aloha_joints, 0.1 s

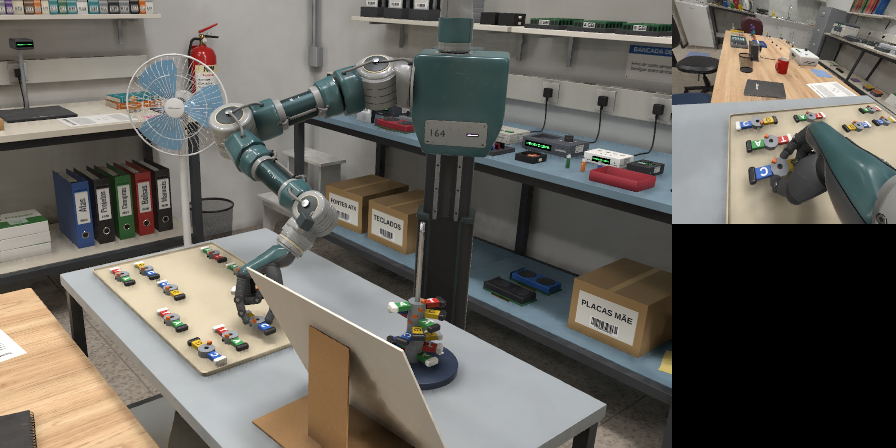R joints 58 60 -88 111 21 -84 147, 535 -291 883, 41 11 -90, 27 -96 1, 13, tips 15 26 124, 15 67 125, 6 43 71, -10 40 63, -21 39 57. Torso joints 758. Base. Camera 1581 106 1457, -92 -22 -33, -24 97 2
[1.018, 1.041, -1.540, 1.933, 0.372, -1.466, 2.564, 0.14, 0.015, 0.026, 0.124, 0.015, 0.067, 0.125, 0.006, 0.043, 0.071, -0.010, 0.040, 0.063, -0.021, 0.039, 0.057, 0.758, 0.000, 0.000, 0.000]

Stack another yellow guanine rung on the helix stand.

[1.106, 1.089, -1.518, 2.033, 0.441, -1.485, 2.456, 0.00, 0.015, 0.031, 0.123, 0.015, 0.063, 0.125, 0.006, 0.043, 0.069, -0.010, 0.041, 0.062, -0.021, 0.040, 0.056, 0.758, 0.000, 0.000, -0.001]
